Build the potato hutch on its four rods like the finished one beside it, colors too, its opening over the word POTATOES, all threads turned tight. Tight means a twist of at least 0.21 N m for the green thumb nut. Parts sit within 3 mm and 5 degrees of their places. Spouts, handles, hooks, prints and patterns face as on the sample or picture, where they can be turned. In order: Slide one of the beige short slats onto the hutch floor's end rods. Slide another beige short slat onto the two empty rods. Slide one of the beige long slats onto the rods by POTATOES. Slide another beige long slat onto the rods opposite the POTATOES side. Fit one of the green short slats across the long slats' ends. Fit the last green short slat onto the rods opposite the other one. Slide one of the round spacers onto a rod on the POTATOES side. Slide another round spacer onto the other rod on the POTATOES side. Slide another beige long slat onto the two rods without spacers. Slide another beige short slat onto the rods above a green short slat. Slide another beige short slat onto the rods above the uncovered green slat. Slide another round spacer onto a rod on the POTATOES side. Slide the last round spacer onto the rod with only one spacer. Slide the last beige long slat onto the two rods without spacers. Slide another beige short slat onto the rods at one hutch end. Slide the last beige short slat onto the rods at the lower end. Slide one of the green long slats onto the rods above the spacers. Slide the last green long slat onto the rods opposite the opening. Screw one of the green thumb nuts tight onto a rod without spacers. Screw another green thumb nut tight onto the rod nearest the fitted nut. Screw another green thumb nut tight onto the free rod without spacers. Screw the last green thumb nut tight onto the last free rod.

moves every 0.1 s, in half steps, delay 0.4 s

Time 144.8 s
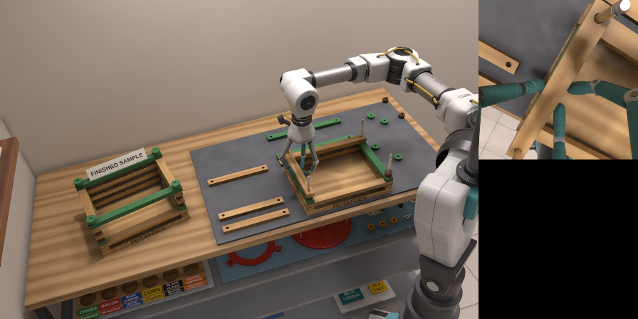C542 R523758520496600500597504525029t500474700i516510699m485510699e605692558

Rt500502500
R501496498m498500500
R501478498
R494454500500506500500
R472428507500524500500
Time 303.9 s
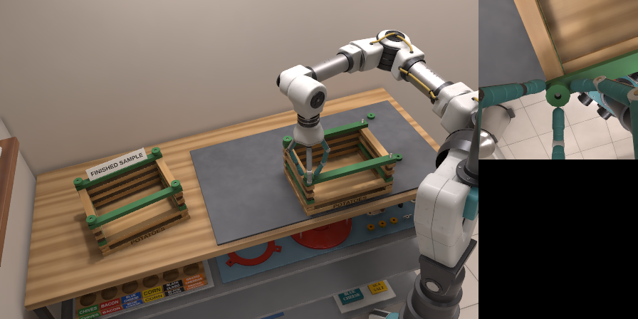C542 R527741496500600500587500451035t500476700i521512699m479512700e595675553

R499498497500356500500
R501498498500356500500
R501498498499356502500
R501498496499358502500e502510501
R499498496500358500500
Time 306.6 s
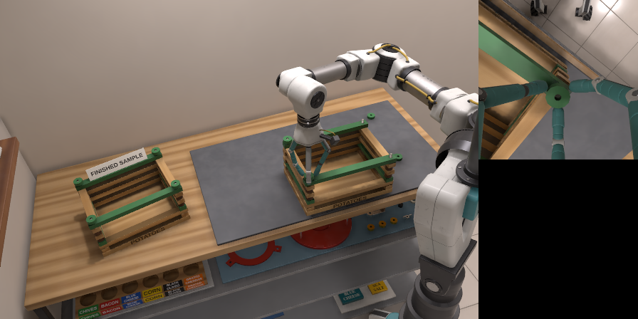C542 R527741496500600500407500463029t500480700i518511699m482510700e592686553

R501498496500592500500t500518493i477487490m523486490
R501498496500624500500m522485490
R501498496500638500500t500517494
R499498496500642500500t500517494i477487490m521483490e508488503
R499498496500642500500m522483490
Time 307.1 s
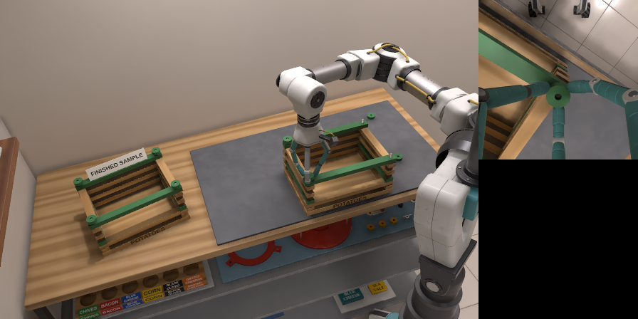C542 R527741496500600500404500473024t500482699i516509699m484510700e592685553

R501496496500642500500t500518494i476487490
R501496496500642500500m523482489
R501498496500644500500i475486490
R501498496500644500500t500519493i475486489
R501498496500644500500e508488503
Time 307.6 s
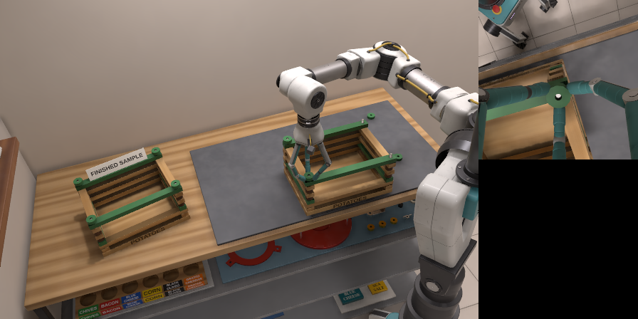C542 R527741496500600500422500563023t500483699i515509699m485510699e593684553

R501496496500642500500
R501496496500642500500i474486489m523481489
R501498496500644500500
R501498496500644500500
R501496496500644500500e506484500
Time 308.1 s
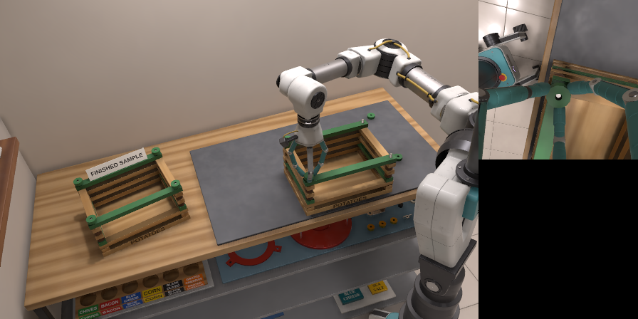C542 R527741496500600500514500599022t500483698i515509699m485510699e593682554

R501496496500644500500
R501496496500644500500
R501498496500642500500
R499498496500642500500
R499496496500642500500
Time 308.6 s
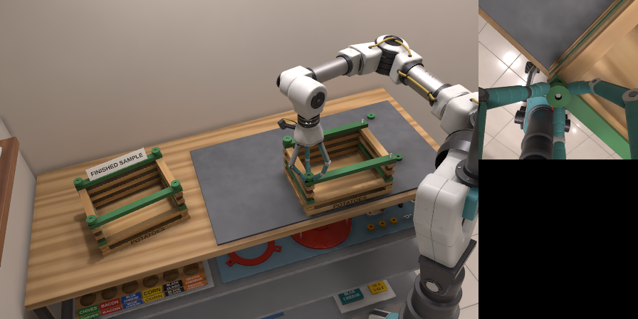C542 R527741497500600500592500539022t500483698i515509699m485510699e594679554

R499496496500644500500e508482501
R499498496500644500500m523481488
R499498496500644500500
R499498496500644500500
R499496496500644500500
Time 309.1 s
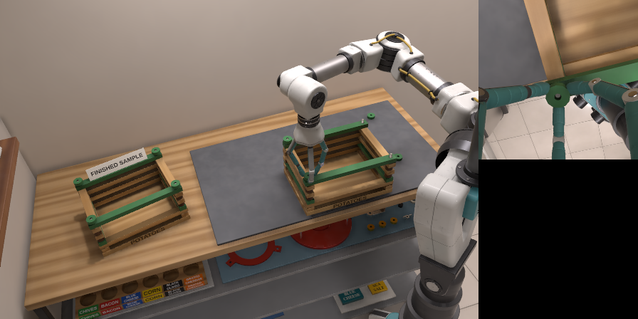C542 R527741497500600500581500442022t500483698i515509699m485509699e595676553

R499496497500642500500e505478498
R499496497501636498500
R499496497500598500500
hold
hold
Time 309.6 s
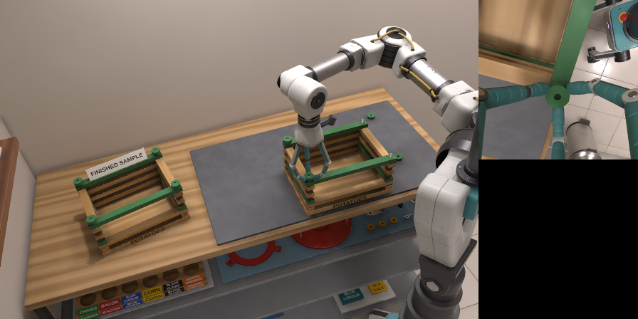C542 R527741496500600500491500400022t500482699i515509699m485509699e595672553

Rt500519494i476486490
hold
hold
hold
hold
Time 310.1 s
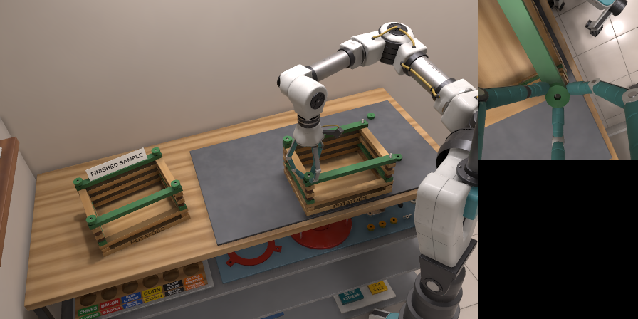C542 R527741496500600500434500425022t500482699i515509699m485509699e596669552

R501496498
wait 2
Rt500510497i488493495m512490495
R501496498501496498500t500499500i500500501m500500501
R501496498501492498500i501500500m499500500
R501496498500484500500t500498500i501501500m499500500
R501498498500448500500t500498500i501500499m499500499
R501498496500406500500t500497500i502501499m498501499
R501498496500376500500t500498500
R499498496500362500500
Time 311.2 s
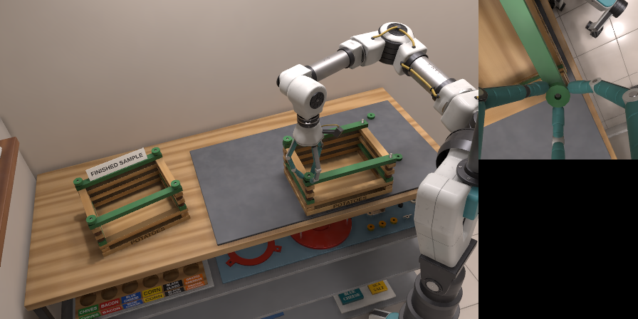C542 R527741496501600500436500423027t500480699i517510700m483510700e596669552

R501498498500358500500t500499500i502501500m498501500
R501498498500358500500i502501501m498501501
R501500496500358500500e501512503
R499498496501358503500t500499501
R499498496501356503500
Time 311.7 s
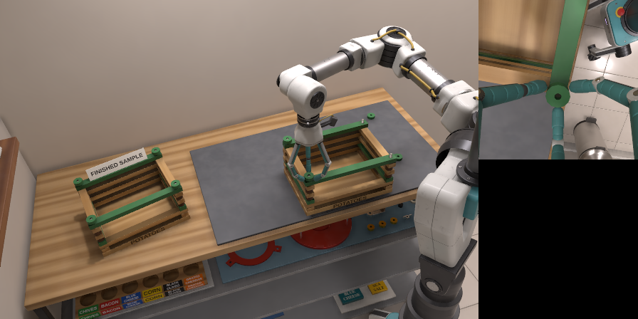C542 R527741496500600500503500400032t500478699i519511699m481511699e595672553

R499498497500356500500
R501498498500356500500
R501498498500358500500
R501498496500358500500
R501498496500358500500
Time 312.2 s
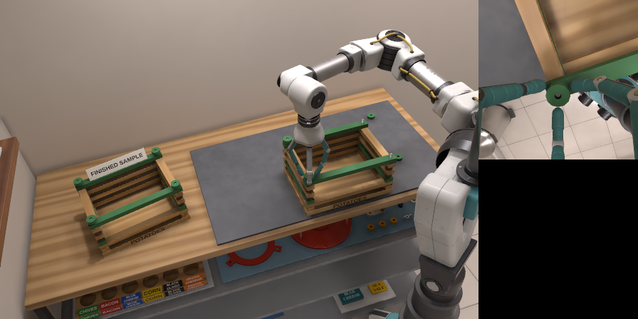C542 R527741496500600500587500451036t500476700i521512700m479512700e595675553

R499498497500356500500
R499498497500356500500
R501498496500356500500e503510503
R501498496500358500500
R499498496500358500500
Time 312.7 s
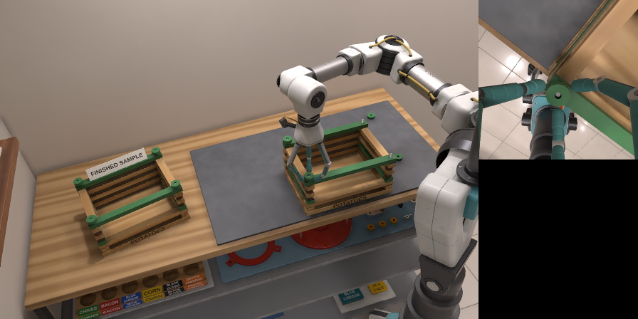C542 R527741496500600500587500550036t500476700i521512700m479512700e594679554

R499498497500358500500
R499498497500356500500
R501498498500356500500
R501498496500356500500
R501498496500358500500e505508504
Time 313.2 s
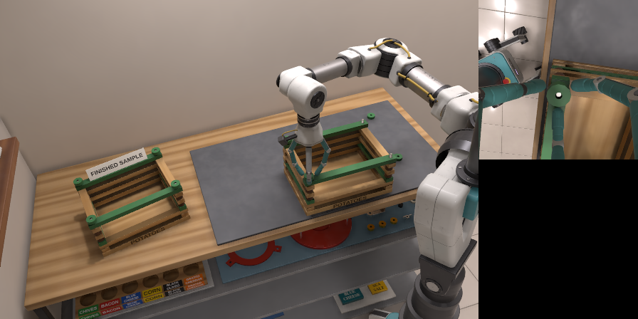C542 R527741496501600500502500600036t500476700i521512700m479512700e593681553

R499498496500358500500
R499498497500358500500
R499498497500356500500
R501498498500364500500
R501498496500402500500
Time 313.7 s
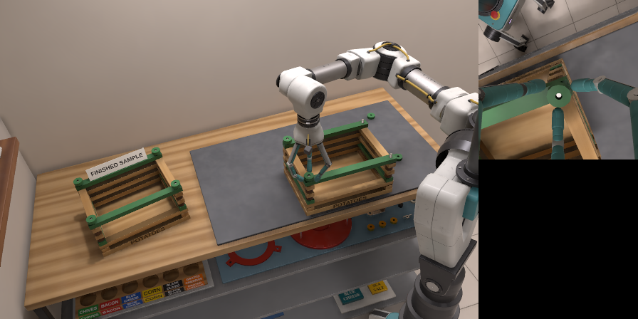C542 R527741496500600500415500553036t500476700i521512700m479512700e593684553

hold
hold
hold
hold
hold
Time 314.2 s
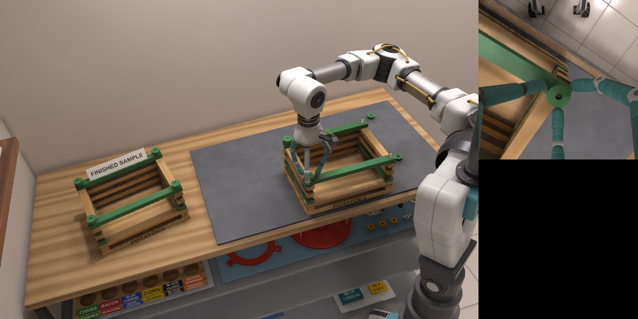C542 R527741497500600500406500466036t500476700i521512700m479512700e593686553

hold
hold
R499500496
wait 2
Rt500506500i496497500m505498500
R501498498500502500500
R501498498500504500500t500506500i495497500m505497500
R501498498500506500500t500501500i495497500m505497500
R499498497500506500500i495497500m501499500
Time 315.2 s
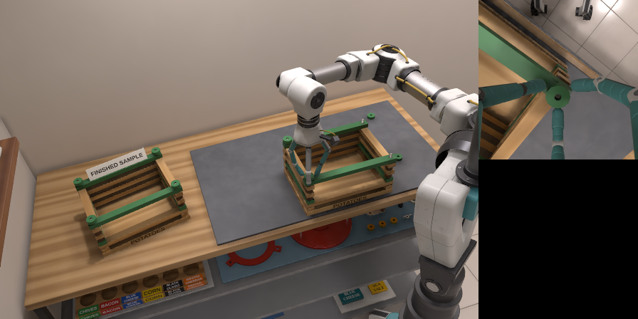C542 R527741496500600500407500462036t500476700i521512700m479512700e592686553

R499498496500514500500t500507498i494497498m507496498
R499498496502550501500t500516495i484492494m516490493
R501498498502592501500t500518494i481490492m520488492e508490503
R499498497500624500500
R499498497500638500500t500515495i481492492m518487492
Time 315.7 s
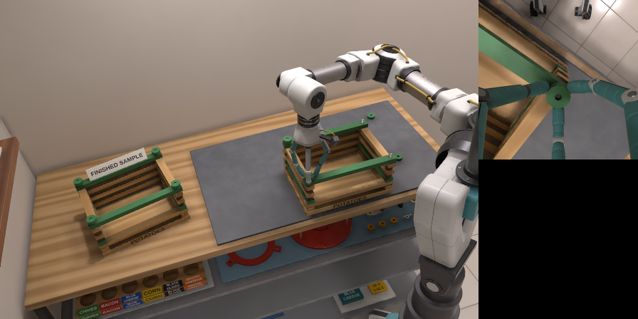C542 R527741496500600500406500465026t500480700i516509700m483510701e592686553

R499498497500642500500
R501498498500642500500
R501498498500644500500e509488503
R501496498500644500500
R501496498500644500500i480493493m517486493
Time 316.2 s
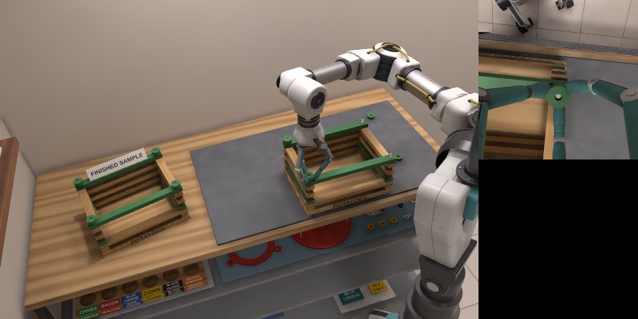C542 R527741496500600500403500526023t500483699i516507699m485510700e593685553

R501498498500642500500t500517494i477492491m519484491
R501498498500642500500t500515495i480494493m517486493
R501498496500642500500t500516495i478493492m518485492
R503496497500644500500t500518494i476491491m521484491
R503498497500644500500t500520493i474489489m523482489e506482500
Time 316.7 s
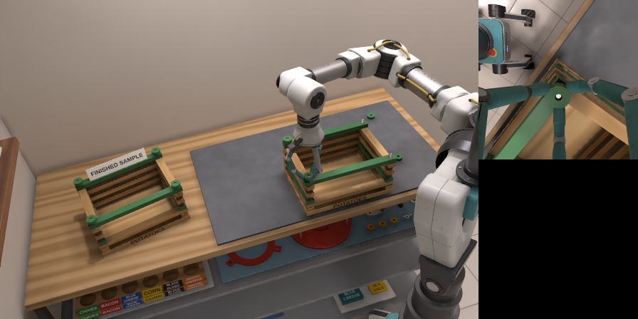C542 R527741496500600500473501596023t500483699i516508699m485510699e593683554

R503498497501644498500i472489488m525481488
R503498497501642498500
R502496494500642500500i472490489
R502496494500642500500
R502496494500644500500
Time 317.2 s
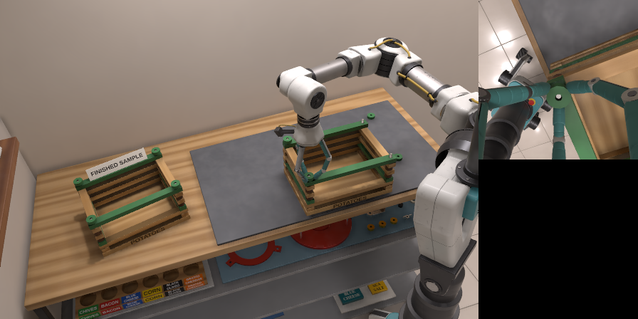C542 R527742496500600499568501573022t500483699i516508699m485510699e594681554

R502496494500644500500
R502498494500644500500
R502498494500642500500e506484500
R500496494500642500500
R500496494501642498500
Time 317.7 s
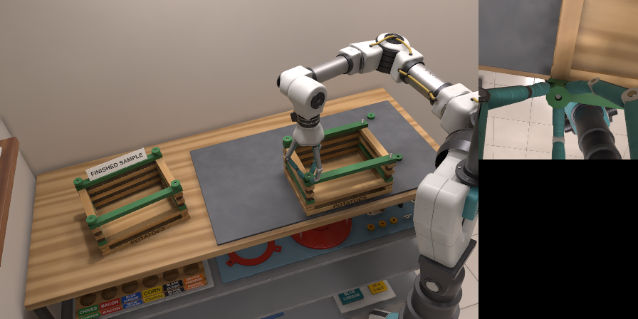C542 R527742497500600500598500479022t500483699i515508699m484510699e595678554

R500498494501644498500
R499498496500644500500e503480497
R499498496500644500500
R499496496500636500500
R498496495500598500500
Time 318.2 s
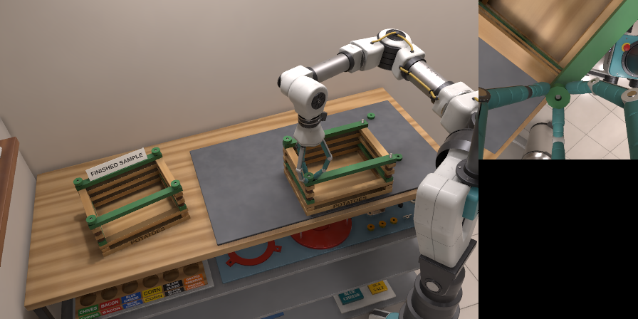C542 R527742497500600500532500405022t500483699i515508699m484509699e595674553

hold
hold
hold
R499496497
hold
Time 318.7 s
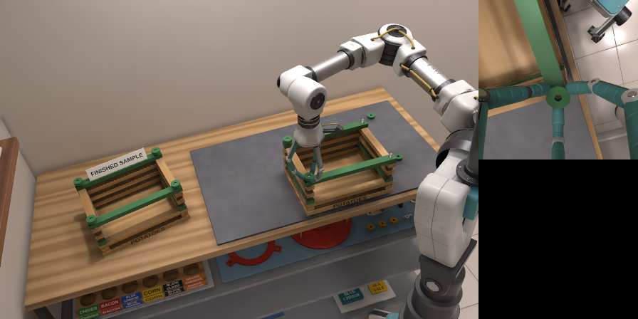C542 R528742496501600500440500420022t500483699i515508699m484509699e595670552

Rt500510497i486495496m513491495
R499496497500496500500t500499500i500499500m500499500
R499498497500494500500i501500500m499500500
R499498497500492500500t500499500i501501500m499501500
R499498497500468500500t500499500i501501500m499501500
R499498497500426500500t500498500i502502500m498501500
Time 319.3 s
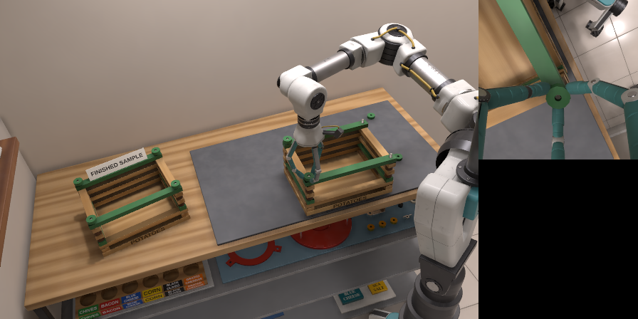C542 R528742496500600500434500425023t500483699i515508699m483509700e595670552

R499498497500388500500t500495500i504503500m497502500
R501498496500368500500
R501498496500360500500
R501498496500358500500e501512503
R501500496500358500500t500501500
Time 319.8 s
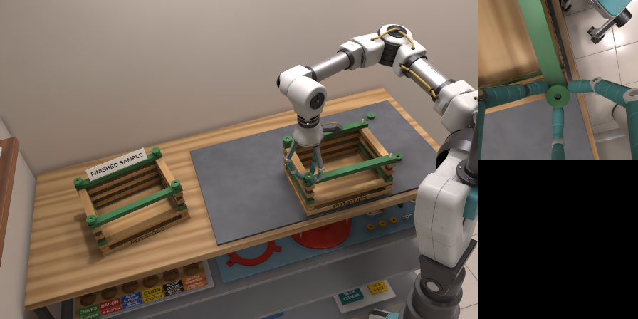C542 R527741496500600500455500411030t500479700i518510700m481511700e595671553

R501498498500358500500
R501498498500358500500
R501498498500358500500
R499498496499358502500
R499498496499356502500
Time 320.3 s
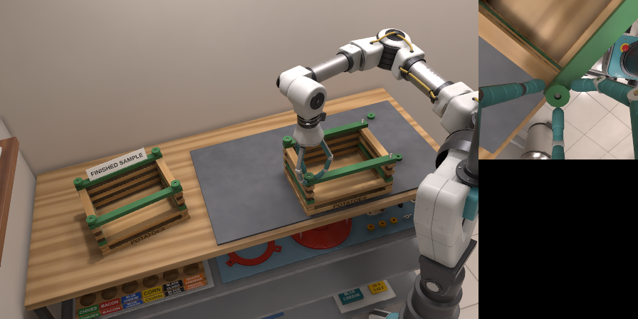C542 R527742496500600500551500414036t500475700i521512700m479512700e595674553

R501498496500356500500
R501498498502358501500e503512503
R499498497500358500500
R499498497500358500500
R501498496500358500500
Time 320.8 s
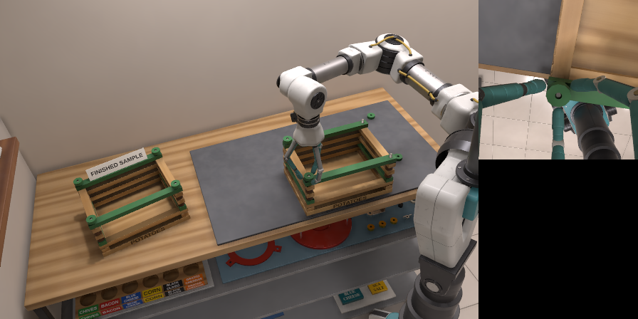C542 R527742496500600499600500500036t500476700i521512700m479512700e594678554

R501498496500358500500
R501498496500358500500e505510504
R499498497500358500500
R499498497500358500500
R499498497500358500500
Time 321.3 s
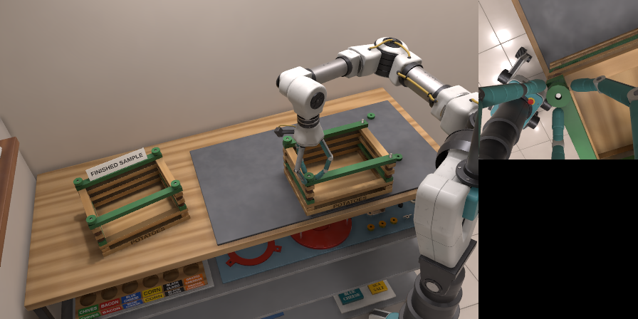C542 R527742496500600500552500585036t500476700i521512700m479512700e594681554

R501498498500356500500
R501498496500356500500
R501498496500358500500
R499498496500358500500e502506501
R499498497500382500500
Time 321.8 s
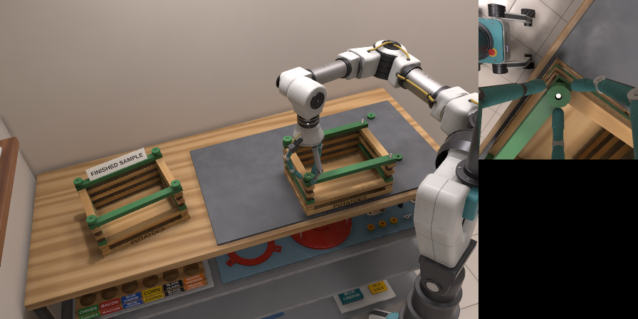C542 R527741496500600500454500589036t500476700i521512700m479512700e593683553

R499498497500426500500
R501498496500466500500
hold
R501498496
hold
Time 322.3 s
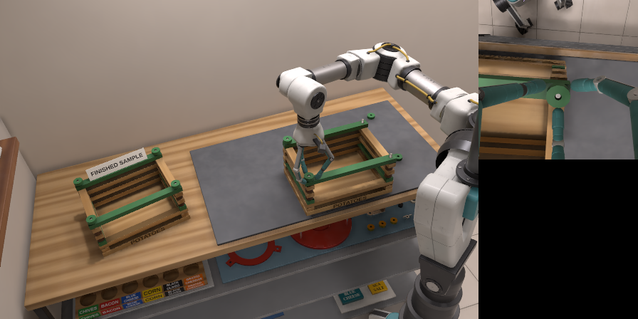C542 R527741496500600500401500513036t500476700i521512700m479512700e593685553

Rt500503500i497498500m503498500
R499498497500502500500t500505500i495497500m505497500
R499498497500504500500t500505500m505497500
R501498498500506500500t500505500i495497500m505497500
R501498496500506500500t500501500i499499500m502499500
R501498496500506500500t500510497i486493495m514492495
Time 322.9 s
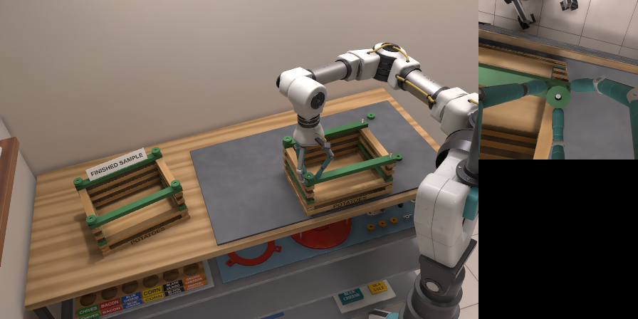C542 R527741496500600500400500504032t500478700i520511700m480511700e593685553

R501500496500512500500t500520492i474485488m526485488
R501500498500548500500t500527489i465480483m535479482
R501498498502588501500i466482483
R499498497503620499500i465483484m534478483
R499498497501632498500i464484484m533477483
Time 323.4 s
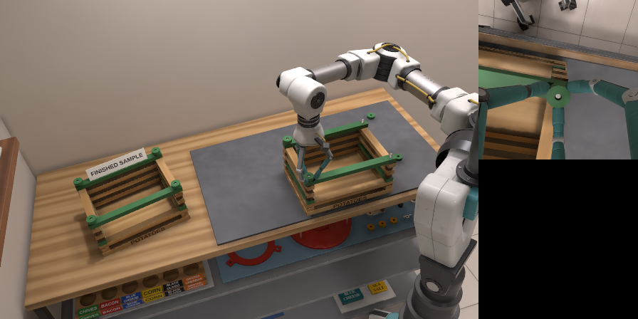C542 R527741496500600499400500508024t500482699i516509700m484510700e593685553

R499498497500636500500i464485484m532476483e506490502
R501498498500636500500
R501498498500636500500
R501498498500636500500
R501498498500638500500
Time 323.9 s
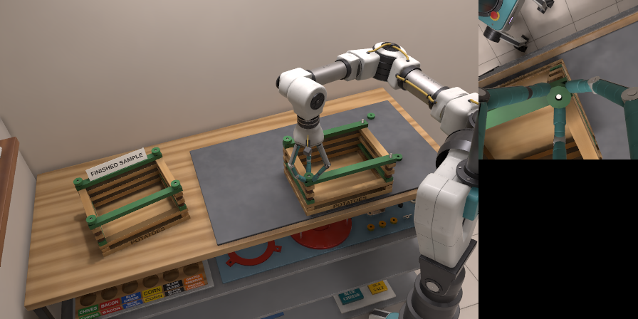C542 R527742496501600500428501569022t500484698i516507699m485510699e593685553

R503498499500638500500i464486484
R503500497500638500500e509488503
R503500497500636500500
R503500497500636500500
R503500497500636500500
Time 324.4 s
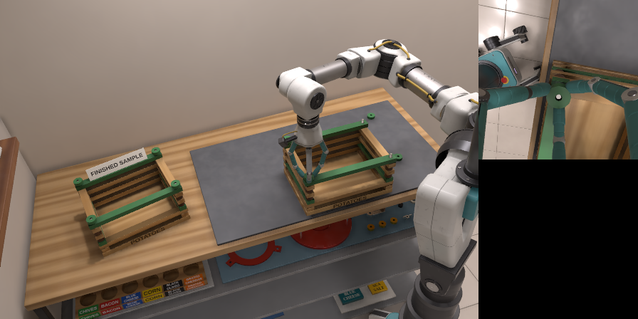C542 R527742496500600499518500598022t500484698i516508699m485510699e593683554

R503500497501638498500i463487484m532475483
R501500496501638498500
R501500496500638500500i461490484m531474483e504486499
R501500496500638500500
R503500497500638500500t500524491i460493484m528471483
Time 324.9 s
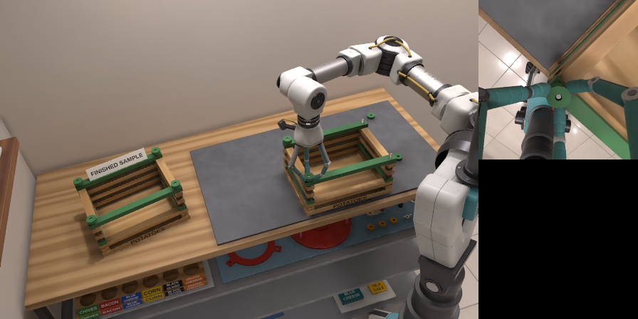C542 R527742497500600500592501540022t500484698i516507699m486511699e594680554

R503500497500632500500i458495483m527470483
R503500497500594500500i457496483m526469483
R503500497500552500500i457497483m525467483
Rm522465483
Rt501526490i457497483m521464483
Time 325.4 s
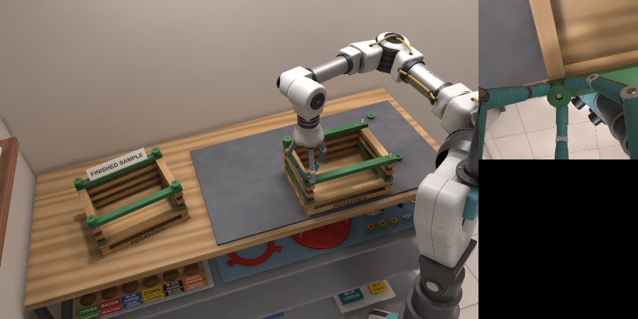C542 R527742496500600500584500446022t500484698i518504699m488513699e595677553

Rt501526490m520463483
hold
R503500497500482500500t500513496i480494494m513483493
R503500497500442500500t500501500i500499500m501500500
R503500499500410500500t500499500i501500500m499501500
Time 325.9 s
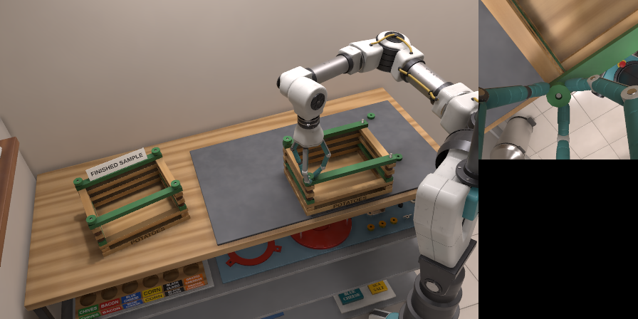C542 R527742496500600500563500423022t500483698i517505699m490514698e595676553

R501500498500400500500t500499500i501501500m499502500
R501488498500420500500t500499500i502500500m499502500e502500501
R501466498500452500500t500498500i502500500
R514450515500474500500t500495500i503503500m494501500
R532446547500480500500t500495500i502504500m491499500
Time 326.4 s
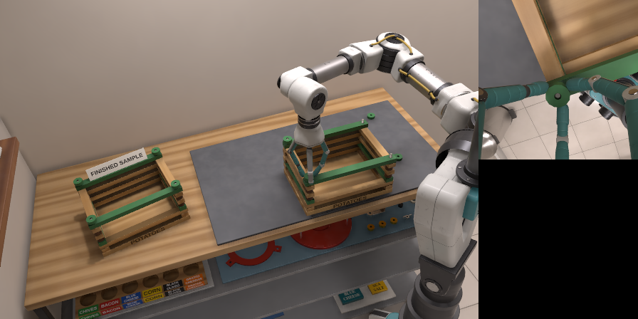C542 R527742496500600500585500447026t500480699i519507699m488514699e595677554

R554458581500478500500t500498500i501504500m493498500
R569476603500476500500i500503500m497498500
R577490612500474500500m499498500
R580498615503472499500
R577500617503472499500
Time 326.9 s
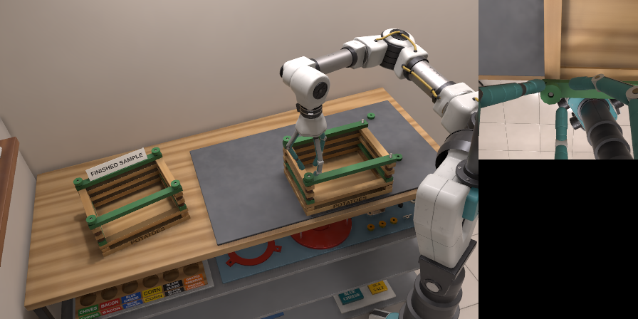C542 R530735501500600500597500477037t500475699i522510699m480515699e598675555

R577500617503470499500e623514512
R577498617501470498500
R577498617501470498500
R577498617500472500500
R579498617502472501500
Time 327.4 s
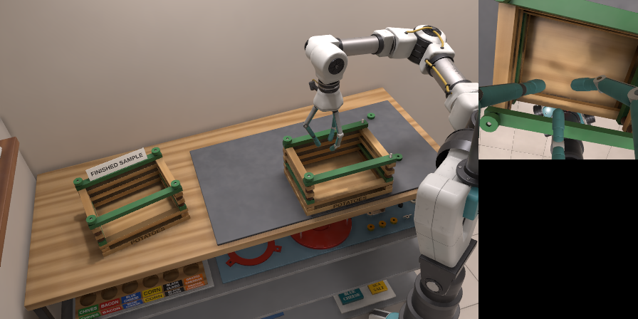C542 R546733525500600500600500497037t500476699i522512699m478513699e623678561

R579498617502472501500
R579500617503470499500
R577506617501470498500
R576516614501472498500e570510482
R574534609500474500500e566512481
